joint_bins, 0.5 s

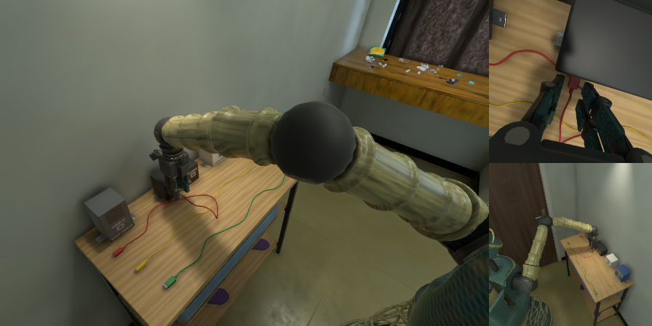R joints 124 -4 -50 87 50 -62 -14, 765 -572 866, 2 1 -100, -72 -70 -2, 30. Torso joints 485. Base. Camera 669 58 1511, -15 -74 -65, -99 16 5

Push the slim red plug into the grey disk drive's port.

138 119 138 127 112 125 85 75 129 128 128 128
